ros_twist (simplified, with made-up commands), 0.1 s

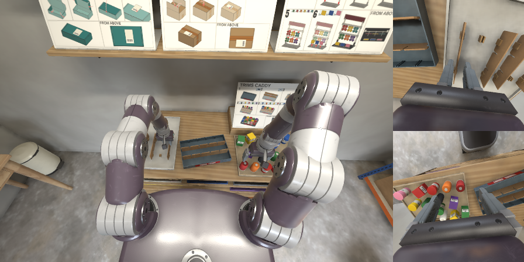R 345 -273 1048, 0 0 -100, 0 100 0, 94. L 497 203 910, 8 0 -100, 1 100 0, 26. Base. Camera 15 3 1754, 57 2 -82, 4 -100 0

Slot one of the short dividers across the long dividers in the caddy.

right_twist: {linear: {x: 0.000, y: 0.000, z: 0.000}, angular: {x: 0.00, y: 0.00, z: 0.00}}
right_gripper: {position: 0.094}
left_twist: {linear: {x: 0.000, y: -0.001, z: -0.024}, angular: {x: 0.00, y: 0.00, z: 0.00}}
left_gripper: {position: 0.026}
cmd_vel: {linear: {x: 0.000, y: 0.000}, angular: {z: 0.00}}
